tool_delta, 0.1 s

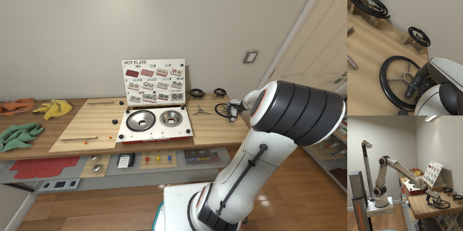R 407 612 592, 0 100 -1, 15 1 99, 13, tips 24 42 155, 25 91 156, 9 62 106, -14 57 94, -30 55 85. Base. Head -5 45. Camera 621, 0 71 71, 100 0 0

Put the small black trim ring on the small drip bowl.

R500500504500500500501t501500500i500500500m500500500r500501499l501500500 B500500500 E500499
